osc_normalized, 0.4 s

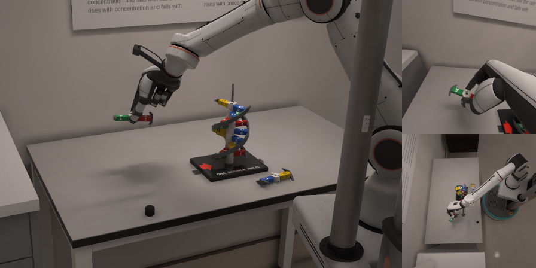R 580 549 190, 2 44 -90, 100 -4 0, 11, tips 22 44 176, 23 87 178, 9 64 89, -14 60 79, -31 59 72. Camera -1015 623 794, 91 -16 -38, -16 -99 3

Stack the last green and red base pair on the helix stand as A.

[-0.008, -0.475, 0.323, -0.008, 0.001, -0.108, 1.00, 0.000, 0.000, 0.000, 0.000, 0.000, 0.000, 0.000, 0.000, 0.000, 0.000, 0.000, 0.000, 0.000, 0.000, 0.000]
